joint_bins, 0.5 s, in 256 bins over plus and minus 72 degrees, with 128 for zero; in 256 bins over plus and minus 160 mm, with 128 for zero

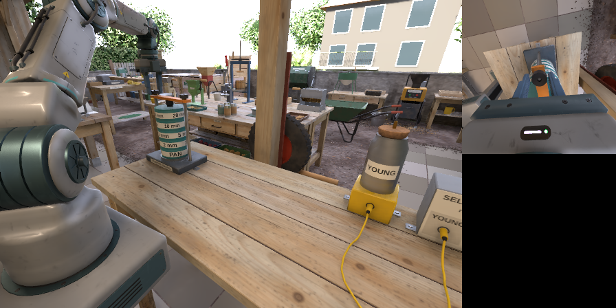R joints -44 45 -25 52 17 85 128, 600 348 297, 0 0 -100, 97 -24 0, 38. Torso joints 582. Base. Camera -32 -388 408, 79 46 -40, 50 -86 -1

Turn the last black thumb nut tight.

138 127 149 127 113 127 28 89 128 128 128 128
